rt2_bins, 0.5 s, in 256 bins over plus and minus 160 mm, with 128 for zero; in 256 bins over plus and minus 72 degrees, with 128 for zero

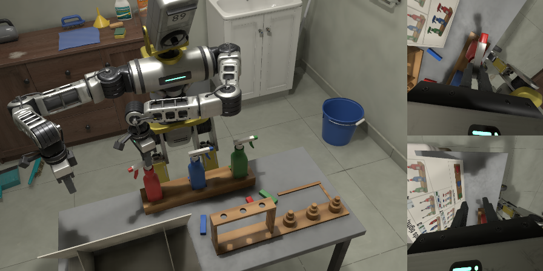R 370 -411 282, 0 1 -100, -97 -24 0, 34. L 297 -167 228, 1 0 -100, -96 -28 -1, 13. Base. Camera 1187 -176 1101, -72 18 -67, 29 95 -6

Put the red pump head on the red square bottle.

0 128 128 128 128 128 128 176 128 128 122 128 128 128 236 128 128 128
